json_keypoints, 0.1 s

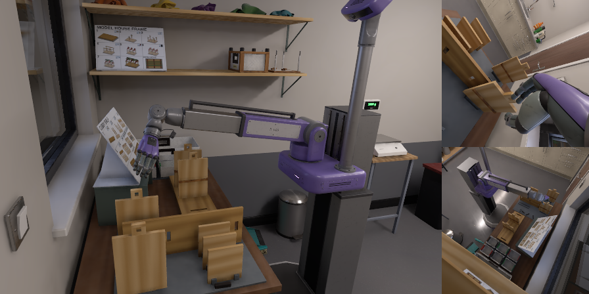R 804 116 315, 38 0 -92, -3 100 -1, 30, tips 15 25 122, 21 70 123, 4 70 123, -13 71 120, -28 72 108. Base. Camera 820 1174 757, -27 -91 -31, -96 27 3
{"arm": {"points": [758.0, 116.1, 426.3, 804.5, 91.0, 315.7, 803.1, 141.2, 315.1], "thumb": [15.1, 24.8, 121.9], "index": [20.6, 70.2, 122.6], "middle": [4.0, 69.8, 123.1], "ring": [-12.6, 70.6, 119.7], "little": [-27.6, 72.3, 107.9]}, "base": [0.0, 0.0, 0.000]}

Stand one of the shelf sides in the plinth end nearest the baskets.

{"arm": {"points": [785.1, 159.2, 422.3, 830.4, 134.8, 311.1, 829.4, 184.6, 310.9], "thumb": [15.1, 24.9, 121.9], "index": [20.5, 69.5, 122.9], "middle": [3.9, 70.5, 123.1], "ring": [-12.5, 70.7, 119.6], "little": [-27.5, 72.1, 108.2]}, "base": [0.0, 0.1, 0.001]}
